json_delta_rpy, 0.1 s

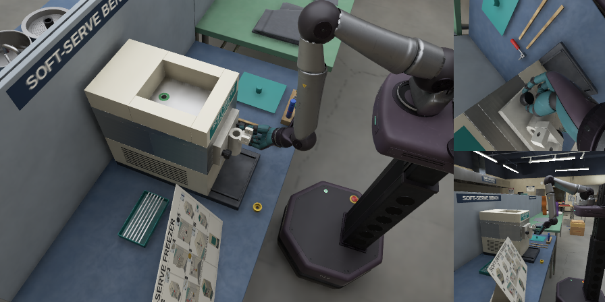R 535 89 254, 100 -5 -3, -4 -34 -94, 8, tips 3 30 125, 28 62 125, 6 45 70, -10 42 62, -21 41 56. Base. Camera 405 802 1188, 14 -53 -83, -95 -31 4

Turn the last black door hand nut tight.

{"arm": {"grip": 0.00, "thumb": {"thumb_x": 1.9, "thumb_y": 0.2, "thumb_z": -1.1}, "index": {"index_x": -1.2, "index_y": -0.2, "index_z": 0.0}}}
